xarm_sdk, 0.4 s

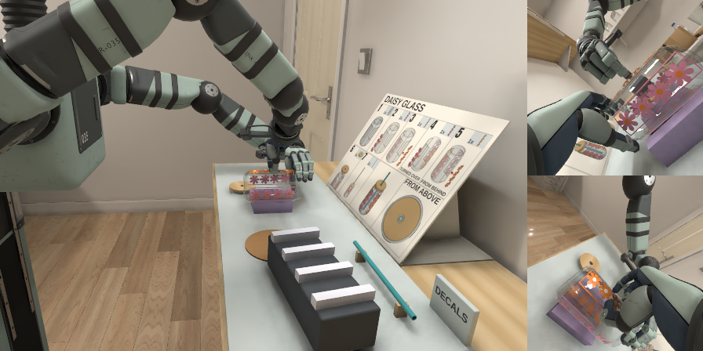R 493 83 98, 1 11 -99, 4 99 11, 9, tips 15 24 90, 15 54 92, 6 38 54, -8 36 48. L 557 88 65, -2 -67 -74, -1 74 -67, 60, tips 12 -3 106, 17 -78 106, 3 -73 105, -10 -73 102. Base. Camera 342 -687 356, 16 93 -32, 99 -16 3
right.set_servo_cartesian([492.5, 82.7, 98.5, 173.7, 0.4, 177.8])
right.set_gripper_position(97)
right.move_thumb(15.2, 24.0, 90.2)
right.move_index(15.1, 53.8, 92.3)
right.move_middle(5.5, 37.7, 54.0)
right.move_ring(-8.3, 36.1, 48.0)
left.set_servo_cartesian([556.7, 88.4, 65.1, -137.9, -1.0, 179.8])
left.set_gripper_position(632)
left.move_thumb(12.4, -2.9, 106.5)
left.move_index(17.5, -78.0, 105.7)
left.move_middle(3.3, -73.0, 105.4)
left.move_ring(-10.3, -72.5, 102.4)
base.move(0.0, 0.0, 0.0)

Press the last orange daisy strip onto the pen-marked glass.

right.set_servo_cartesian([493.1, 80.4, 102.0, 171.9, 0.2, 177.3])
right.set_gripper_position(0)
right.move_thumb(15.4, 26.4, 88.6)
right.move_index(15.3, 49.5, 90.2)
right.move_middle(5.6, 37.7, 53.9)
right.move_ring(-8.3, 36.1, 47.9)
left.set_servo_cartesian([556.7, 88.8, 64.5, -138.0, -1.0, 179.7])
left.set_gripper_position(467)
left.move_thumb(12.6, -10.8, 107.2)
left.move_index(17.6, -68.8, 106.3)
left.move_middle(3.1, -71.3, 105.4)
left.move_ring(-10.3, -71.6, 102.4)
base.move(0.0, 0.1, 0.0)
